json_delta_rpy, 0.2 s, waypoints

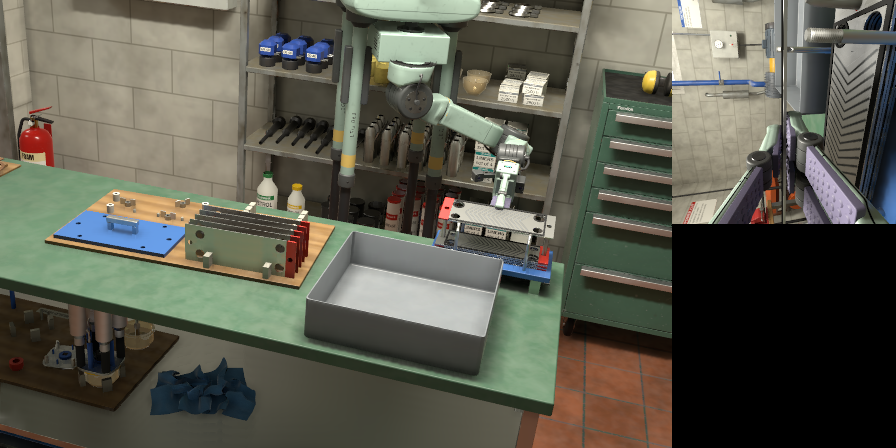R 758 118 149, 90 -39 -19, -17 8 -98, 3. Base. Camera 2414 -536 870, -90 14 -42, 13 99 7

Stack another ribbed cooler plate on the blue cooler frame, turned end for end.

{"arm": {"position": {"x": 2.0, "y": -0.3, "z": -17.3}, "rotation": {"roll": 0.0, "pitch": 0.2, "yaw": 0.1}, "grip": 0.00}, "base": {"forward": 0.0, "left": -0.1, "turn_left": 0.0}}
